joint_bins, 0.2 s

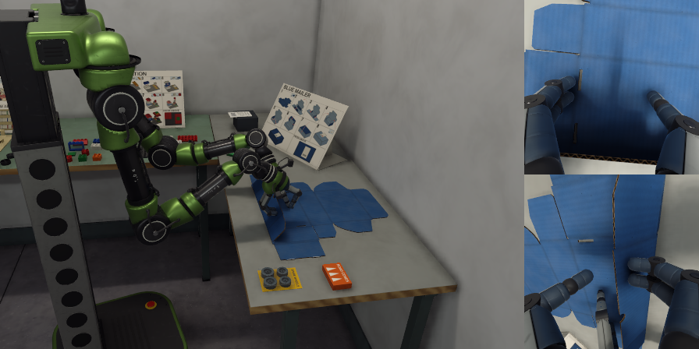R joints -4 2 118 -17 -66 -162, 570 -223 851, 26 -6 -96, -93 24 -27, 42, tips 0 -31 130, 12 28 131, -12 28 131. L joints -25 26 80 34 -77 93, 647 -86 821, 42 -7 -90, -23 -97 -3, 99, tips 0 58 145, 12 -57 147, -12 -60 145. Torso joints 540. Base. Camera -28 -1274 1613, 39 80 -46, 91 -42 4

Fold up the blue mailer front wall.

124 124 157 126 102 132 79 128 128 128 128 128 128 128 128 128 128 128 128 128 128 128 199 128 128 128 128 128 128 128 128 128 128 128 128 128
